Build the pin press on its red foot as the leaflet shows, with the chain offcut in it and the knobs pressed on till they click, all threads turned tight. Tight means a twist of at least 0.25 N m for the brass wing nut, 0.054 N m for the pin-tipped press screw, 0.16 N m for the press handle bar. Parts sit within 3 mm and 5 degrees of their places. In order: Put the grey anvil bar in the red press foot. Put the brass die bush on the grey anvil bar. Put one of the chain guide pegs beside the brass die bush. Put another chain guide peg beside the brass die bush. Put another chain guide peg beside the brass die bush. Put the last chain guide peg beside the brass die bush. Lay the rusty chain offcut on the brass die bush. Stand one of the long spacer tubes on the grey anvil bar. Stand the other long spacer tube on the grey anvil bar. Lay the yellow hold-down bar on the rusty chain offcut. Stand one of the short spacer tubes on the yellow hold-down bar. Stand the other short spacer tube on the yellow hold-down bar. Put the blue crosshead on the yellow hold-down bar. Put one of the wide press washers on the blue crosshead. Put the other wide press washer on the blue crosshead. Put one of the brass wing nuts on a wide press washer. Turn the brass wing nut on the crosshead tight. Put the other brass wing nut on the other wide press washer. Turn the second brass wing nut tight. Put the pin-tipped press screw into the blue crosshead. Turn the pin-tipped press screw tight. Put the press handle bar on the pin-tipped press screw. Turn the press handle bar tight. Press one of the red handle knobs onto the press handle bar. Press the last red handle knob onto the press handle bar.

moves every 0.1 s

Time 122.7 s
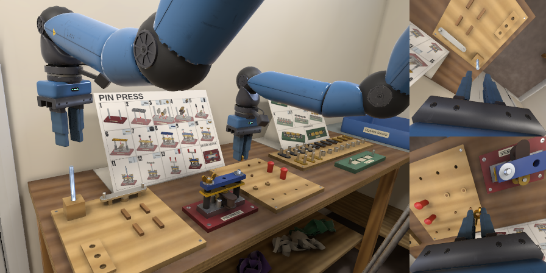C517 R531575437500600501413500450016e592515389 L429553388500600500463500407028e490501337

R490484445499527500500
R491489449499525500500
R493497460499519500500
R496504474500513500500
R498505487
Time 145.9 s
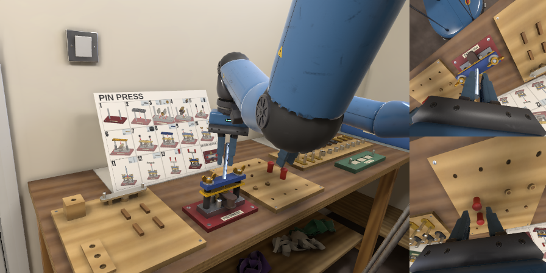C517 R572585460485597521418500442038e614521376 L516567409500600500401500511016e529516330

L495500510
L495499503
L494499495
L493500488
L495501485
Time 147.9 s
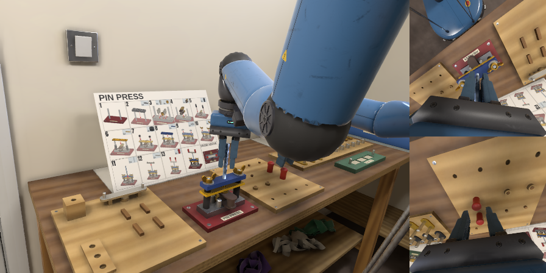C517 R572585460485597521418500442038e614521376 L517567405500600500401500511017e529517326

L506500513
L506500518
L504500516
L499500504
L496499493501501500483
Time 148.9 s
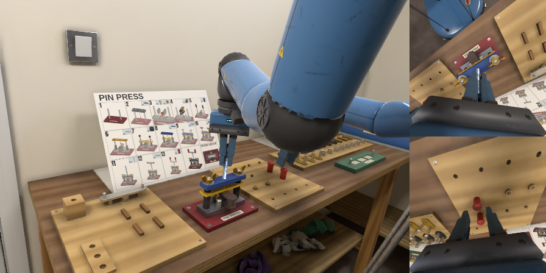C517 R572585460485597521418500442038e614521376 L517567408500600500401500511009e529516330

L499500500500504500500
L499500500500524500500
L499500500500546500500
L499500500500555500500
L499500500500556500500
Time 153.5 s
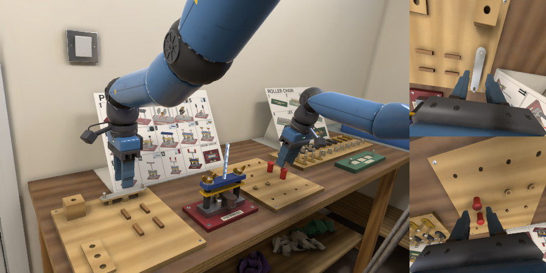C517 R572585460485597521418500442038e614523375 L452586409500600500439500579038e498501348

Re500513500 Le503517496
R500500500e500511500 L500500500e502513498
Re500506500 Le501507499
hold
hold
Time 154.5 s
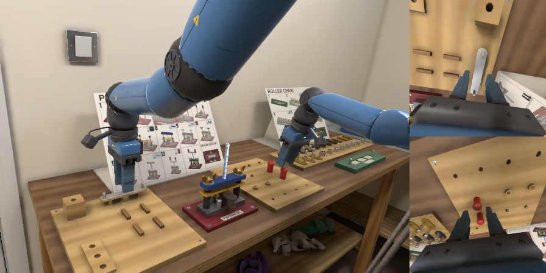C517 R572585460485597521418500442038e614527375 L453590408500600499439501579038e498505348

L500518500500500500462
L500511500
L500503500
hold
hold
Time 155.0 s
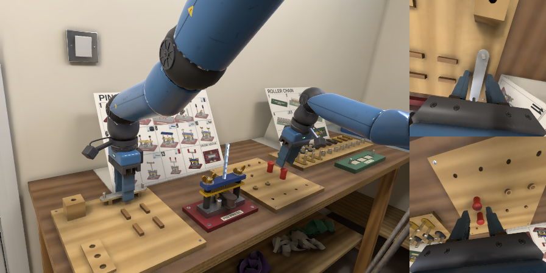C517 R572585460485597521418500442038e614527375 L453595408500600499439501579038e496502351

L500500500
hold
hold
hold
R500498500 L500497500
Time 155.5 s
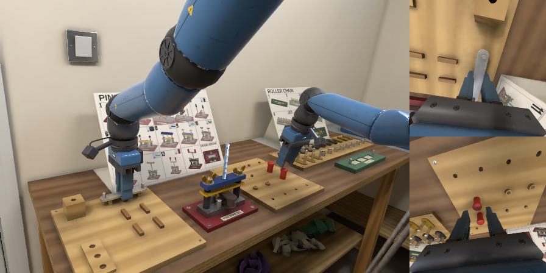C517 R572585460485597521418500442038e614527375 L453595408500600499439501579021e496502351

R500491500e500492500 L500491500e501494498
R500483500e500483500 L500483500e501485499
R500479499e500479500 L500479500e500480499
R501481499e500480500 L501480499e500480500
R501487499e500485500 L501486499e500484500
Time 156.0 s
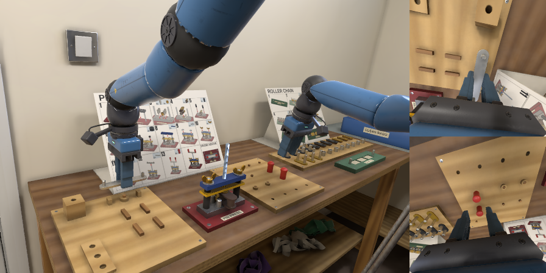C517 R572576460485597521418500442038e614519375 L453586408500600500439500579021e496495350

L500494500
hold
hold
hold
hold
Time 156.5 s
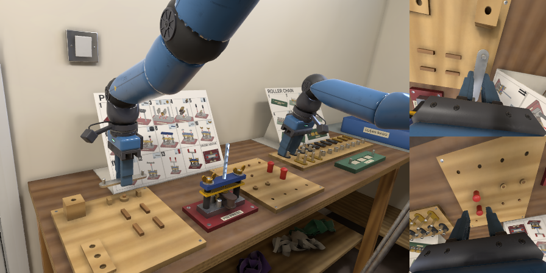C517 R572576460485597521418500442038e614518375 L452586408500600499439501579021e496493351

L510493499
L520486500
L532479499500499500500
L541473499
L547470498
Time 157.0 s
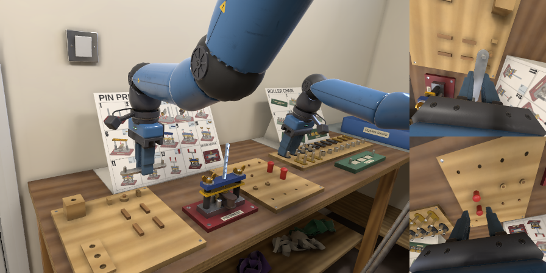C517 R572576460485597521418500442038e614518375 L466577408500600500438500578021e507504342

L550467499
L551467499
L551467499500499499500
L551467499
L551467499
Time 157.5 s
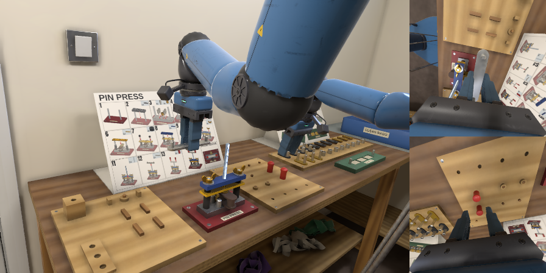C517 R572576460485597521418500442038e614518375 L496557408500600500437500578021e521511334

L551472499
L549479500
L539492500499499500500
L526504500
L513506500
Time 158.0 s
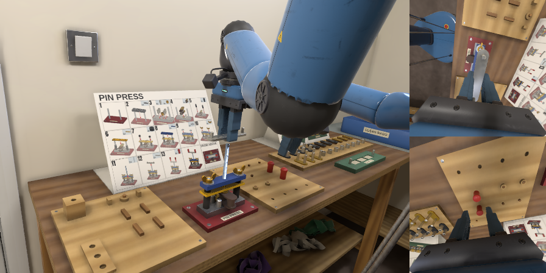C517 R572575460485597521418500442038e614518375 L516551408499600499437500577021e529512332

hold
hold
L499503499
L500506499
L500504500
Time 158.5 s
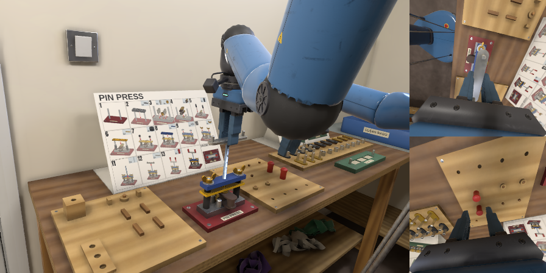C517 R572575460485597521418500442038e614518375 L517553408500600500436500577021e529513332

hold
hold
L500500499501524500500
L500500499500549500500
L500500500500556500500
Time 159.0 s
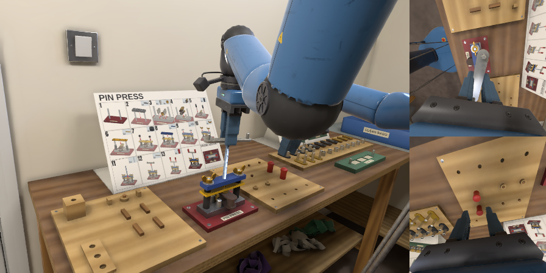C517 R572576460485597521418500442038e614518375 L517553408500600500469500595021e529513331

L500500500500556500500
L500500499500556500500
L500500499500552500540
L500500500500532500540
L500500500500511500540
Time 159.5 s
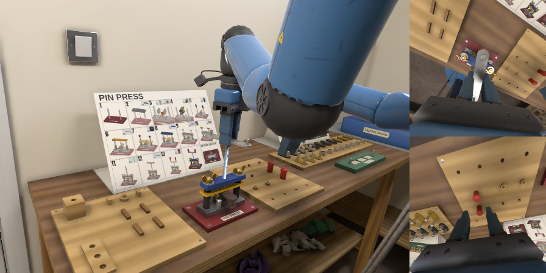C517 R572575460485597521418500442038e614518375 L517553408500600500558500581021e529513331

L500500500500501500540
L500500500500499500540
L500500500500500500540
L500500500500500500540
L500500499500500500533
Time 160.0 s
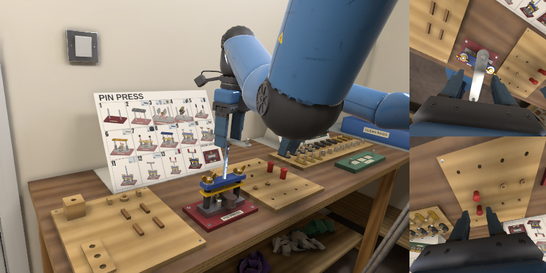C517 R572575460485597521418500442038e614518375 L517553408500600500558500581062e529513331

hold
L500499500
hold
hold
L501500501
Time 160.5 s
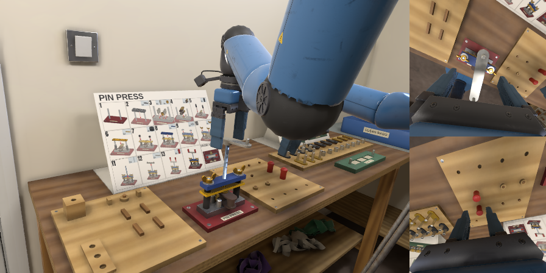C517 R572575460485597521418500442038e614518375 L517553408500600500558500581094e529513331

L508499510
L511498520500499500500
L497499528500495500500
L482500532500491500500
L488499531500490499500
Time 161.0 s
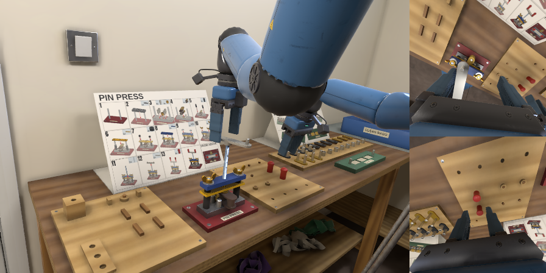C517 R572575460485597521418500442038e614518375 L516553420500600499552501585094e527508342

L504499526500490500500
L521499516501489500500
L533500503501489500500
L534500488500490500500
L528500477500490500500
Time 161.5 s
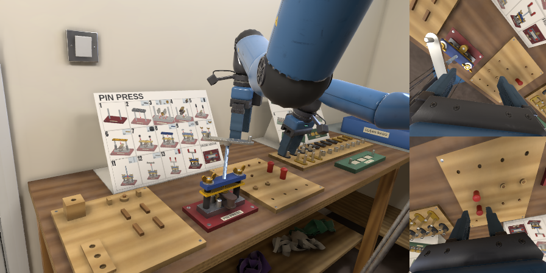C517 R572576460485597521418500442038e614518375 L528553424500600499532501595094e531506346

L510500473500489500500
L492500473500489500500
L473501481500489499500
L460501491500490499500
L455501505500490500500
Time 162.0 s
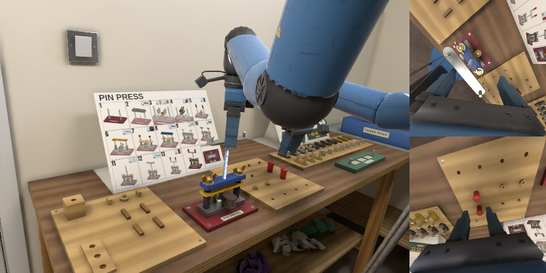C517 R572575460485597521418500442038e614518375 L517553414501600500512500599094e529511337

L459501516500490500500
L474500524500490501500
L492499528500490501500
L512499525500490501500
L528499517500489500500
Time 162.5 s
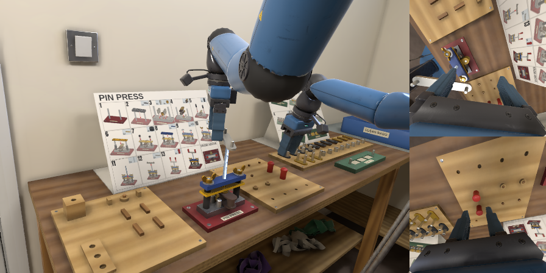C517 R572576460485597521418500442038e614518375 L511554427500600499492501600094e524504348

L535499505500489500500
L534499493500490500500
L521500481500490500500
L506500473500489500500
L486501470500489500500
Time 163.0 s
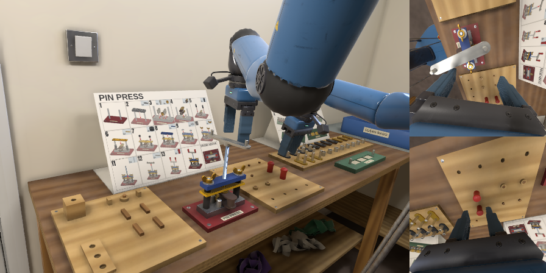C517 R572576460485597521418500442038e614518375 L523553421500600500473500596094e530508342

L469501473500490500500
L458501483500490500500
L456501495500490500500
L466500509500490500500
L480500521500489500500
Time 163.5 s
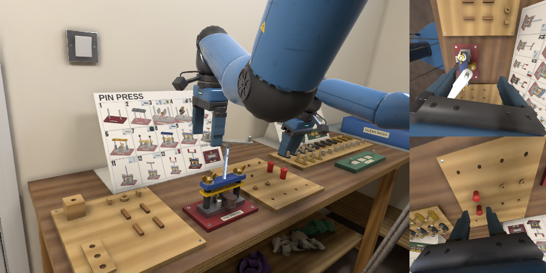C517 R572575460485597521418500442038e614518375 L502554416501600500452500588094e523509338

L499500528500489500500
L516499528500490500500
L528499521500490501500
L533499510500489501500
L527500493500490500500
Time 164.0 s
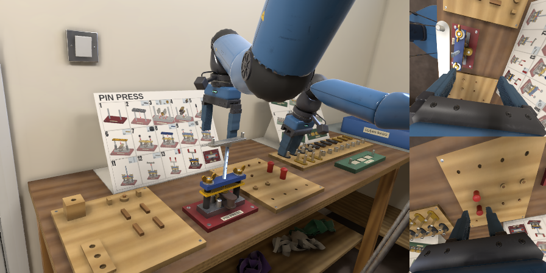C517 R572576460485597521418500442038e614518375 L513554426500600500435500576094e525504348

L517500478501490500500
L501500466501489500500
L485500461500489499500
L472501465499490499500
L465501474499490500500
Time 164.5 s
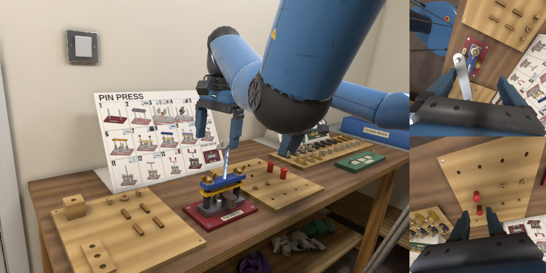C517 R572575460485597521418500442038e614518375 L508554409501600500421500562094e526512334

L466500491500490500500
L473500508500490500500
L485500524499489501500
L499500533499489501500
L514500532500490500500
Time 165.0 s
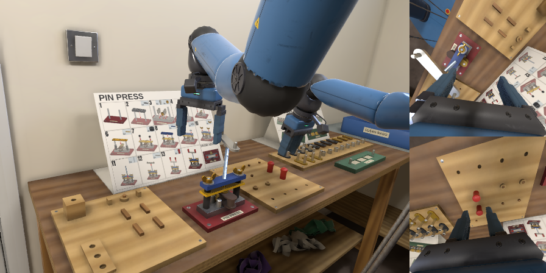C517 R572575460485597521418500442038e614518375 L499554416500600499411500546094e521508341

L524500524501490500500
L527500506501489500500
L526499489501489500500
R500499499 L516499472500490500500
L506500462500491500500
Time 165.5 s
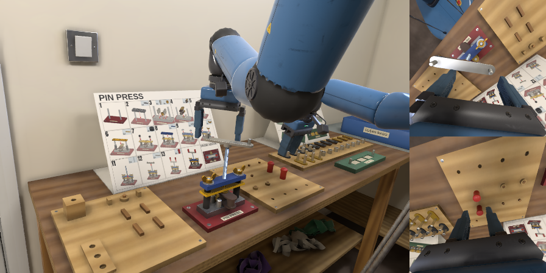C517 R572576460485597521418500442038e614518375 L511554414500600500403500525094e526509339

L511500470500494500500
L520500485
L515500496
hold
hold
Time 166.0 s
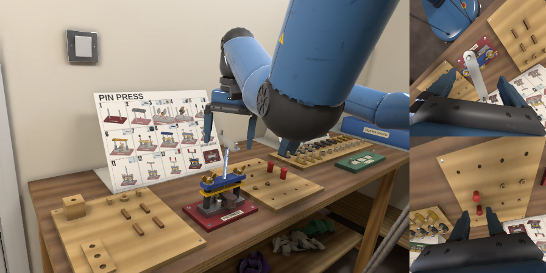C517 R572576460485597521418500442038e614518375 L517554408500600500402500522094e529513331

L500500500
L500500499500500500460
L500500499500500500460
L500500499500500500460
L500499500500500500460
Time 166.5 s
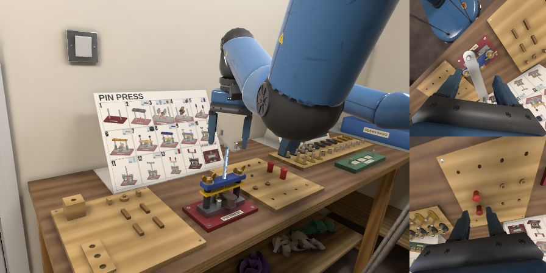C517 R572575460485597521418500442038e614518375 L517555408500600500402500522064e529513331

L500499500500500500460
L500500500500500500460
L500500500500500500460
L500500499500500500460
hold
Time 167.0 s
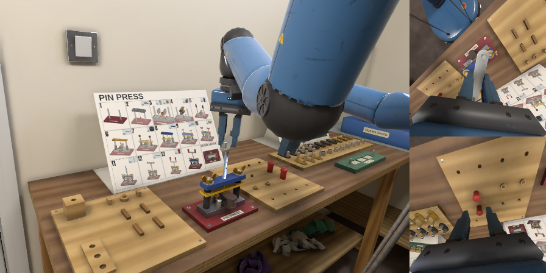C517 R572576460485597521418500442038e614518375 L517554408500600500402500522022e529513331

L500500500
L500500500500502500500
L500500500500513500500
L500500500500525500500
L500500500500530500500
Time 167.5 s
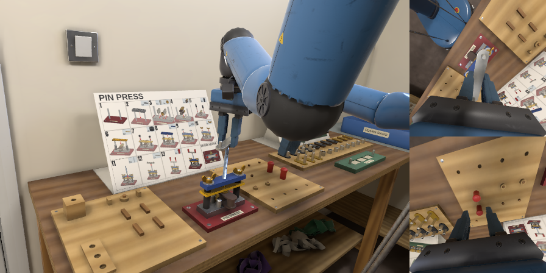C517 R572576460485597521418500442038e614518375 L517554408500600500411500546021e529513331

L500500500500531500500
L500500500500531500500
L500500500500528500500
L500500500500517500500
L500500500500506500500
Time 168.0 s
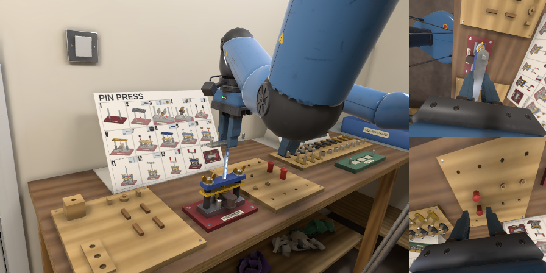C517 R572576460485597521418500442038e614518375 L517555408500600500440500580021e529513331

hold
hold
R500510500 L500500500500501500510
R500522500 L500500500500501500509
R500530500
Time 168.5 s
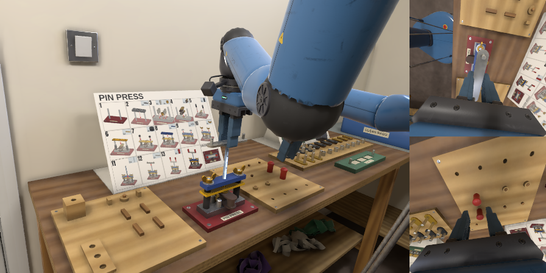C517 R572582460485597521418500442038e614518376 L517555408500600500440500580027e529513331

R499534500
R499530500
R500523499500500501462
R501513499
R501504500
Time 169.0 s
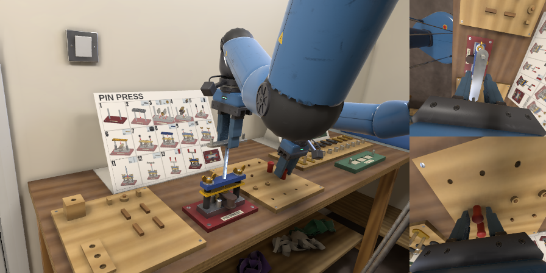C517 R572595460485597521418499442037e613518378 L517555408500600500441500580030e529513331

R500500500
hold
hold
hold
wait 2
R498490498 L497490498501500500500
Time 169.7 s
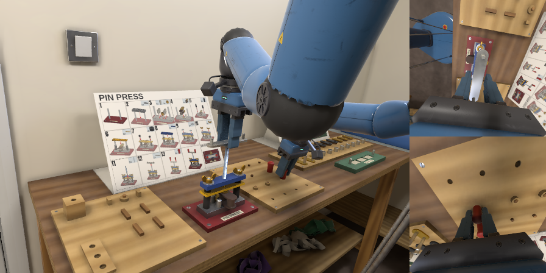C517 R572594460484597521418499442022e613518378 L517554408500600500441500580030e529513331

R494480494 L492481495502500500517
R484473485 L479479487503500501500
R475468477 L465483478503500501500
R470463473 L456495472500500500500
R467462472 L452507469497500500500
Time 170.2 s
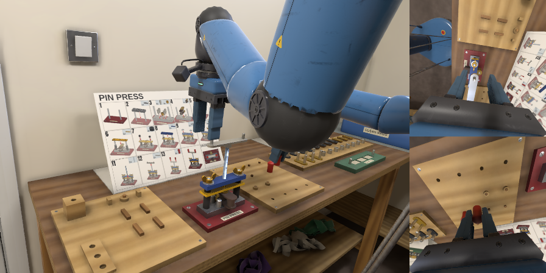C517 R560577449485596522418500442022e615518372 L500547397500600503441497580047e526514325

R466462472 L452515470497500500500
R467462472 L453519471497500499500
R468461472 L455519472
R468461472 L460518474
R467461471 L469514480
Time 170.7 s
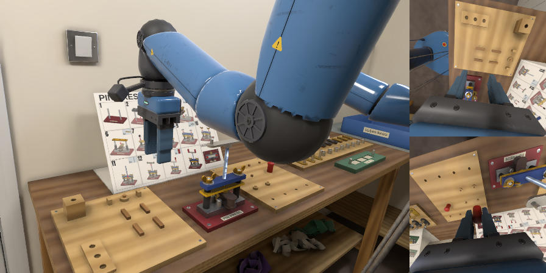C517 R542555433485596522418500442022e612518372 L476557382501600500441501580047e521516319

R466462470 L478510486
R465466469 L488505493
R462473468
R458484466
R457494463
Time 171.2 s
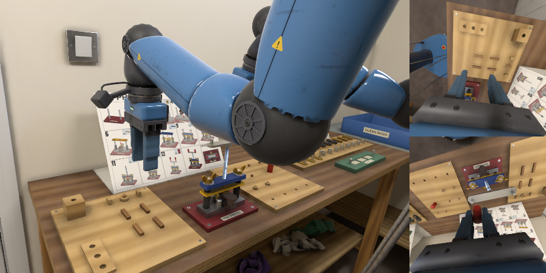C517 R521541415485596522418500442022e600516375 L472559379501600500441501580047e520516317

R458499463
R462502466
R473506476
R484509487
R493507495
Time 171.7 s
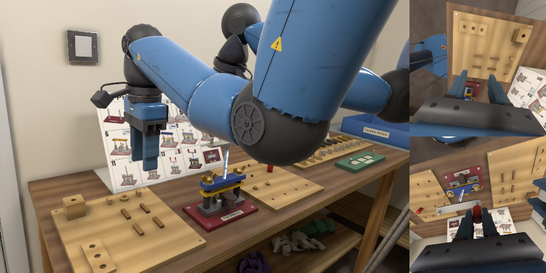C517 R506544401485597521418500442022e589513373 L472559379501600500441500580047e520516317

hold
R501500500
hold
R500501500
R500504500
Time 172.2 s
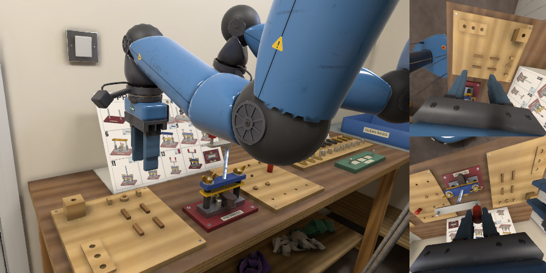C517 R506545401484597521418500442022e589513373 L472559379501600500441500580047e520516317

R501507500
R501506500
hold
hold
hold
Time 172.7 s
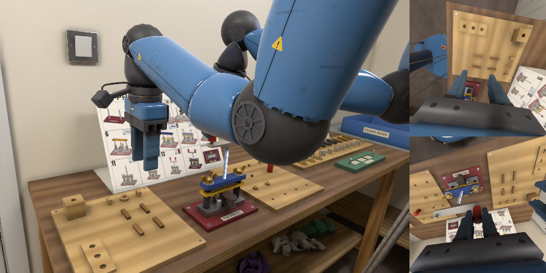C517 R506547401484596521418499442022e590514372 L472559379501600500441501580047e520516317

R500504500
R500508500
R500508500
R500508499
R501511499
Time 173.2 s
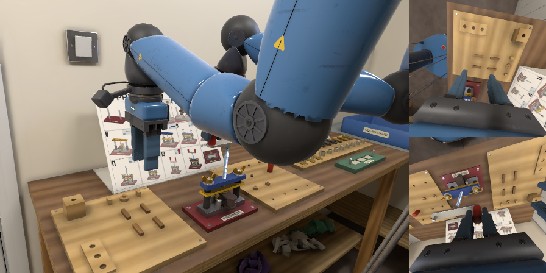C517 R506549401484596522418499442022e590514372 L472558379500600500441500580047e520516317

R501513500
R501513499
R501513499
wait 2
R501509499
R501505499
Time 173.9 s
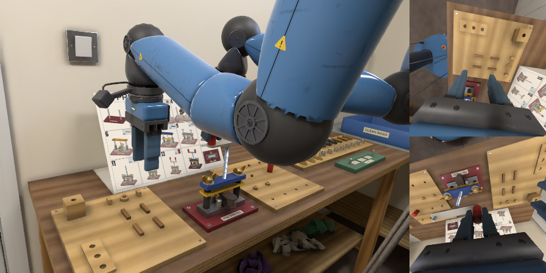C517 R506549401483596522418499442022e591514372 L472559379500600500441500580047e520516317

R501501499499500498500
R501497499
hold
hold
R501496499
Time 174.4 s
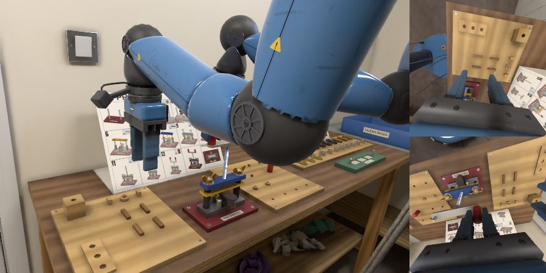C517 R506549401485597521418499442022e590514372 L472559379501600500441501580047e520516317

hold
R500497499501500500510
R500497499501500500506
hold
hold
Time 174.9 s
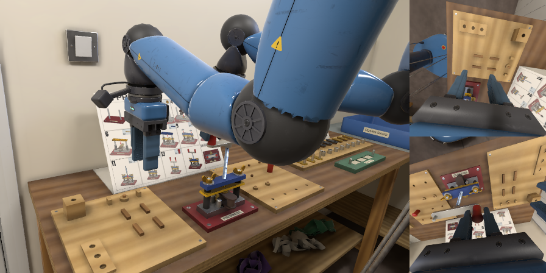C517 R506548401484596521418499442028e590514372 L472559379501600500441501580047e520516317

R501498499500500499500
hold
R501499500
R501491500
R501482500
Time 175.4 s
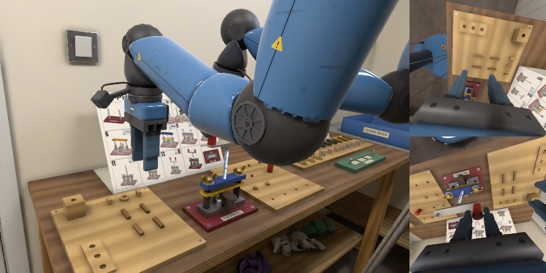C517 R506545401485597521418500442028e590513372 L472559379501600500441501580047e520516317

R501477501
R504478505500500500510
R514488517
R525501530
R532511539
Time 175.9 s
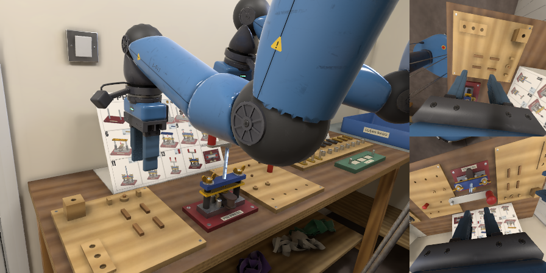C517 R512539408485597521418500442029e591514375 L472559379501600500441500580047e520516317

R535516542
R535519541
R533522539
R531527538
R531530537
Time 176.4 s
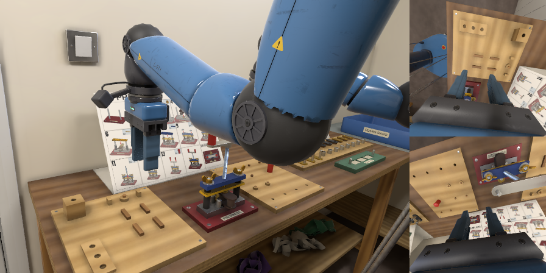C517 R532552434485597521418499442038e603516377 L472559379501600500441500580047e520516317

R531531536
R531531536
R530531537
R530531537
R530531537
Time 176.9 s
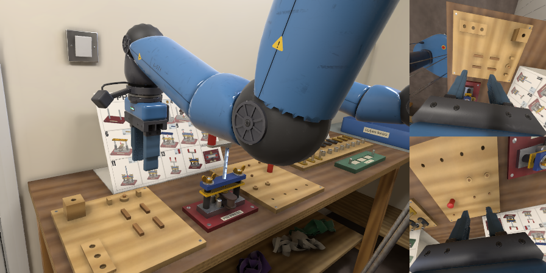C517 R549570454485597521418499442038e608517379 L472559379501600500441500580047e520516317

R530531537
R528529534
R526526531
R520521524
R513514517
